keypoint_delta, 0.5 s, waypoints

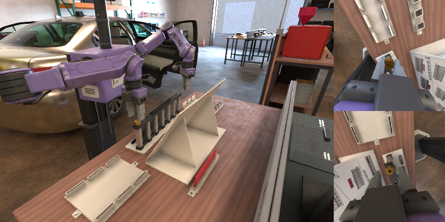R -129 351 659, 0 100 0, -81 0 59, 48. L 116 368 1051, 1 100 0, 40 0 -92, 26. Base. Camera 537, 0 45 89, 100 1 0

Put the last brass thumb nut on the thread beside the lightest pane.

R500500500 L452495479495499527504499473
